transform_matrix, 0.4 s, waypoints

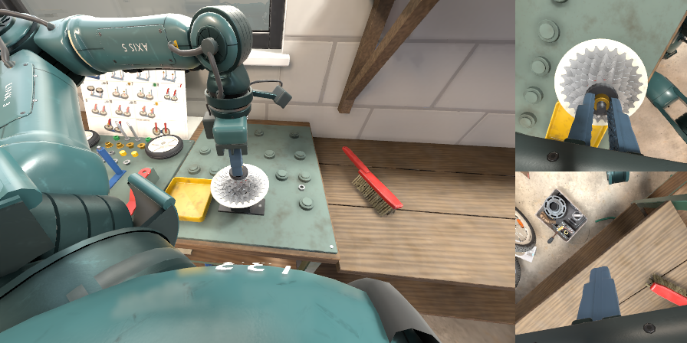R 361 -268 194, 0 0 -100, 0 100 0, 0. L 292 222 147, 0 0 -100, -80 -59 0, 17. Base. Head 33 45. Camera 97 45 390, 59 39 -71, 55 -84 0
right matrix: -1.000 -0.003 0.000 0.361 -0.003 1.000 0.001 -0.268 0.000 0.001 -1.000 0.194; gripper: 0.000
left matrix: 0.594 -0.804 0.001 0.292 -0.804 -0.594 0.000 0.222 0.001 0.000 -1.000 0.147; gripper: 0.017
base: 0.000 0.000 0.000
head: 0.580 0.786

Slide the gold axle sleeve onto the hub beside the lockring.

left matrix: 0.601 -0.799 0.001 0.292 -0.799 -0.601 0.000 0.222 0.001 -0.001 -1.000 0.147; gripper: 0.032
head: 0.577 0.786
